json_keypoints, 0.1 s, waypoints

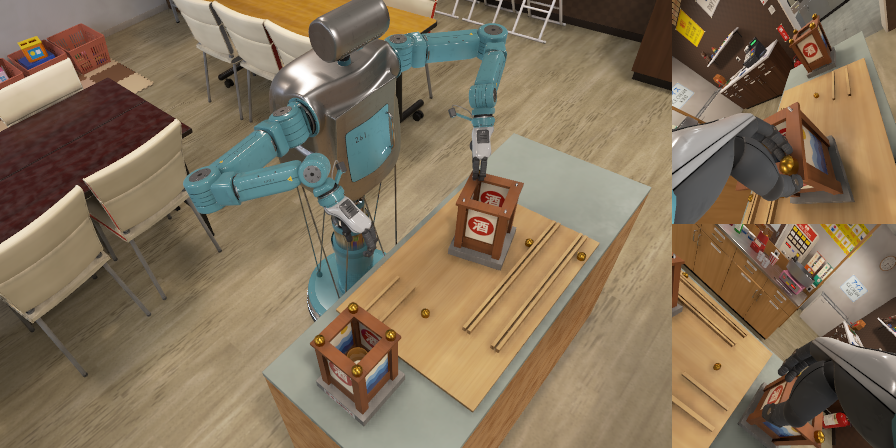R 400 -361 1155, 0 0 -100, 100 0 0, 46, tips 15 16 124, 21 77 125, 4 77 125. L 427 139 1054, 0 1 -100, -66 75 1, 32, tips 15 -23 124, 23 -70 125, 7 -70 125. Base. Camera 986 -939 2101, -52 45 -73, 73 68 -10
{"right": {"points": [400.4, -361.4, 1275.4, 367.4, -361.2, 1155.4, 433.5, -361.2, 1155.4], "thumb": [14.9, 16.1, 124.3], "index": [20.9, 77.0, 125.5], "middle": [4.4, 77.4, 125.4]}, "left": {"points": [426.8, 137.8, 1173.7, 409.3, 158.3, 1053.9, 443.8, 119.0, 1053.6], "thumb": [15.1, -23.1, 123.8], "index": [23.4, -70.3, 125.0], "middle": [6.9, -70.5, 125.3]}, "base": [0.0, 0.0, 0.000]}

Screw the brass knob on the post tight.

{"right": {"points": [400.9, -360.3, 1274.9, 367.8, -360.5, 1155.0, 433.3, -360.6, 1154.8], "thumb": [15.0, 15.7, 124.4], "index": [20.9, 77.3, 125.5], "middle": [4.4, 76.9, 125.3]}, "left": {"points": [427.9, 138.0, 1173.7, 401.9, 144.5, 1053.8, 453.0, 132.6, 1053.6], "thumb": [14.9, -22.9, 123.8], "index": [23.3, -69.8, 125.0], "middle": [6.9, -70.6, 125.3]}, "base": [0.1, 0.3, 0.000]}
